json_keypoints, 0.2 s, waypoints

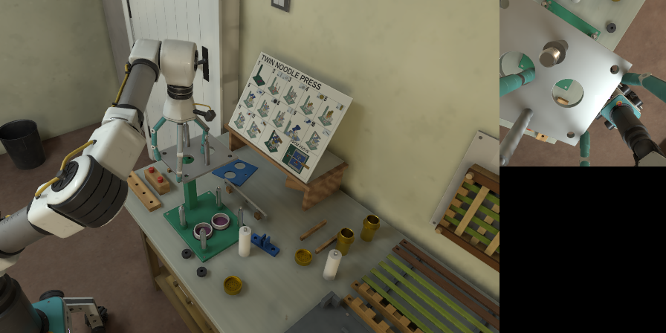R 606 -87 293, -10 -2 -99, -96 -26 10, 118, tips 0 -73 199, 53 34 200, -51 33 200. Base. Camera 441 -853 929, 34 69 -64, 91 -41 4
{"arm": {"points": [617.9, -84.6, 412.3, 672.5, -69.5, 286.0, 539.9, -105.4, 299.8], "thumb": [0.0, -72.9, 198.6], "index": [52.5, 34.0, 200.3], "middle": [-51.0, 33.3, 200.1]}, "base": [0.0, 0.0, 0.000]}

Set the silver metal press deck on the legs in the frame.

{"arm": {"points": [637.0, -115.9, 367.0, 685.2, -103.0, 241.7, 566.8, -135.1, 253.5], "thumb": [0.0, -46.1, 199.6], "index": [41.0, 16.2, 200.3], "middle": [-41.2, 17.0, 199.4]}}
